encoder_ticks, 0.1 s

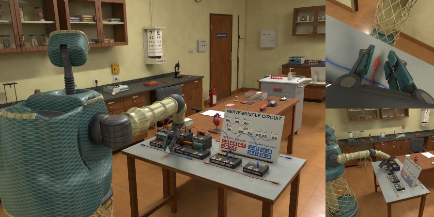R joints 94 8 37 48 -24 -107 23, 796 -114 65, -81 3 -59, 4 100 0, 36. Torso joints 679. Base. Camera -907 -935 817, 87 43 -24, 44 -90 -4
3120,2138,2472,2590,1777,829,2315,36,679,0,0,2048

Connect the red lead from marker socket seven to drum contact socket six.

3111,2136,2468,2585,1776,832,2312,36,679,0,0,2048
